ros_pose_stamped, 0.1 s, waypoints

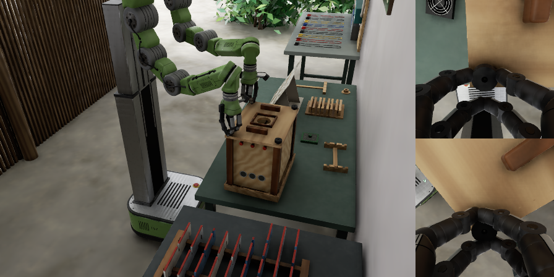R 528 -366 306, 0 0 -100, 80 -60 0, 0, tips 19 -10 146, 18 -2 144, -18 8 147, -18 1 144. L 533 -66 308, 0 0 -100, -10 -100 0, 19, tips 19 17 145, 18 -18 146, -18 -4 146, -18 4 146. Base. Camera 890 -1596 1085, -30 79 -54, 94 33 -4
right_pose: {position: {x: 0.5285, y: -0.3664, z: 0.3065}, orientation: {x: -0.894, y: -0.447, z: 0.001, w: 0.000}}
right_gripper: {position: 0.0000}
right_thumb: {thumb_x: 0.0186, thumb_y: -0.0100, thumb_z: 0.1465}
right_index: {index_x: 0.0184, index_y: -0.0019, index_z: 0.1435}
right_middle: {middle_x: -0.0184, middle_y: 0.0081, middle_z: 0.1466}
right_ring: {ring_x: -0.0184, ring_y: 0.0010, ring_z: 0.1437}
left_pose: {position: {x: 0.5334, y: -0.0658, z: 0.3075}, orientation: {x: -0.999, y: 0.049, z: 0.000, w: 0.002}}
left_gripper: {position: 0.0193}
left_thumb: {thumb_x: 0.0194, thumb_y: 0.0170, thumb_z: 0.1454}
left_index: {index_x: 0.0184, index_y: -0.0183, index_z: 0.1457}
left_middle: {middle_x: -0.0184, middle_y: -0.0042, middle_z: 0.1461}
left_ring: {ring_x: -0.0184, ring_y: 0.0045, ring_z: 0.1456}
base: {forward: 0.0000, left: 0.0000, turn_left: 0.000}

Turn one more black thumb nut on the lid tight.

right_pose: {position: {x: 0.5270, y: -0.3683, z: 0.3069}, orientation: {x: -0.895, y: -0.446, z: 0.001, w: 0.001}}
right_gripper: {position: 0.0009}
right_thumb: {thumb_x: 0.0180, thumb_y: -0.0038, thumb_z: 0.1429}
right_index: {index_x: 0.0184, index_y: -0.0044, index_z: 0.1418}
right_middle: {middle_x: -0.0184, middle_y: -0.0035, middle_z: 0.1418}
right_ring: {ring_x: -0.0184, ring_y: 0.0046, ring_z: 0.1425}
left_pose: {position: {x: 0.5314, y: -0.0639, z: 0.3083}, orientation: {x: -0.994, y: 0.114, z: 0.000, w: -0.002}}
left_gripper: {position: 0.0043}
left_thumb: {thumb_x: 0.0184, thumb_y: -0.0182, thumb_z: 0.1226}
left_index: {index_x: 0.0184, index_y: 0.0305, index_z: 0.1096}
left_middle: {middle_x: -0.0184, middle_y: 0.0424, middle_z: 0.1025}
left_ring: {ring_x: -0.0184, ring_y: -0.0421, ring_z: 0.1031}
base: {forward: 0.0004, left: -0.0001, turn_left: 0.000}
